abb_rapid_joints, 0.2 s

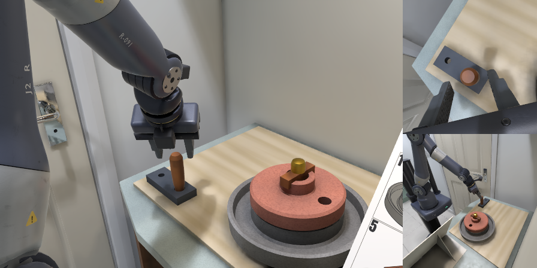R joints -34 25 108 23 21 145, 418 281 126, 30 37 -88, 76 -65 -2, 49. Torso joints 528. Base. Camera 101 -286 486, 50 74 -45, 81 -59 -7
MoveAbsJ [-34.1,25.2,108.1,23.1,21.0,145.3], vmax, fine, tool0;
g_MoveTo 49.0;
Set_torso [527.8];
Set_base [0.0,0.0,0.0];

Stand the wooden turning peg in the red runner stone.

MoveAbsJ [-34.7,28.6,107.6,25.9,18.0,142.6], vmax, fine, tool0;
